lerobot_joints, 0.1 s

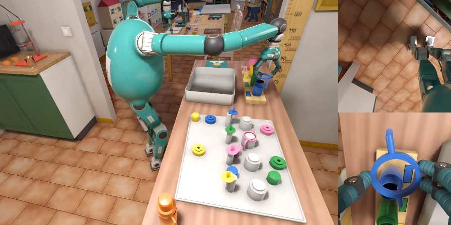R joints 81 73 -56 52 -93 98 24, 536 -533 1018, 0 -2 -100, -89 45 -1, 52, tips 0 -34 145, 12 34 146, -12 35 147. L joints 95 101 -63 125 -65 96 -41, 329 330 1099, 0 0 -100, 0 -100 0, 126, tips 0 75 145, 12 -74 147, -12 -74 147. Torso joints 475. Base. Camera -217 -1182 1475, 25 75 -61, 93 -36 -6
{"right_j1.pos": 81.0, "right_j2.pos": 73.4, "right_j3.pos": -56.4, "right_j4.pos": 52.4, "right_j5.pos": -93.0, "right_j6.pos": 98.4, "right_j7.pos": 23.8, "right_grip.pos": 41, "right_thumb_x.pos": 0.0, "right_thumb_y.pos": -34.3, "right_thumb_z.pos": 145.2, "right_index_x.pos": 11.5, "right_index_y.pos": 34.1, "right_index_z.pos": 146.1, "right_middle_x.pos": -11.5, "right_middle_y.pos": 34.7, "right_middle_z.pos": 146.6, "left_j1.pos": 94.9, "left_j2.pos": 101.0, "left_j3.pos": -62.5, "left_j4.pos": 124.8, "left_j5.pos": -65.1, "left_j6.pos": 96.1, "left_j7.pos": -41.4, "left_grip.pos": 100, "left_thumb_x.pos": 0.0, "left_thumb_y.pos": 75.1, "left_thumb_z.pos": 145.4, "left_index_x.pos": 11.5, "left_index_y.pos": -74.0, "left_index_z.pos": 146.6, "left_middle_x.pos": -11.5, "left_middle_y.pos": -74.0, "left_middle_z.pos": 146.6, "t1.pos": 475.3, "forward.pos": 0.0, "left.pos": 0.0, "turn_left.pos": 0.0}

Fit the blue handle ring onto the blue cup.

{"right_j1.pos": 83.8, "right_j2.pos": 67.7, "right_j3.pos": -57.2, "right_j4.pos": 49.1, "right_j5.pos": -94.8, "right_j6.pos": 98.6, "right_j7.pos": 34.7, "right_grip.pos": 29, "right_thumb_x.pos": 0.0, "right_thumb_y.pos": -21.1, "right_thumb_z.pos": 143.1, "right_index_x.pos": 11.5, "right_index_y.pos": 24.3, "right_index_z.pos": 144.6, "right_middle_x.pos": -11.5, "right_middle_y.pos": 23.6, "right_middle_z.pos": 144.9, "left_j1.pos": 94.9, "left_j2.pos": 101.1, "left_j3.pos": -62.5, "left_j4.pos": 124.9, "left_j5.pos": -65.0, "left_j6.pos": 96.1, "left_j7.pos": -41.4, "left_grip.pos": 100, "left_thumb_x.pos": 0.0, "left_thumb_y.pos": 75.1, "left_thumb_z.pos": 145.4, "left_index_x.pos": 11.5, "left_index_y.pos": -74.0, "left_index_z.pos": 146.6, "left_middle_x.pos": -11.5, "left_middle_y.pos": -74.0, "left_middle_z.pos": 146.6, "t1.pos": 475.3, "forward.pos": 0.0, "left.pos": 0.0, "turn_left.pos": 0.0}
